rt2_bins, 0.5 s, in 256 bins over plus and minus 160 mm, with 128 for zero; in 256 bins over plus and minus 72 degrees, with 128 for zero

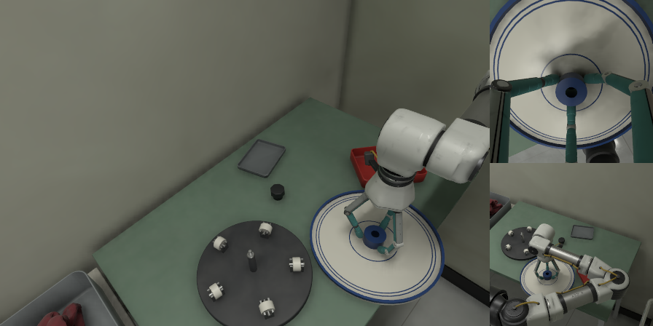R 436 -115 21, 0 0 -100, -88 -47 0, 44, tips 0 -27 200, 25 14 199, -25 14 200. Base. Camera 321 304 667, 55 -44 -71, -70 -70 -11

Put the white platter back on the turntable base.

0 130 131 148 128 128 128 219 128 144 122 107 116 120 149 116 120 128 128 128
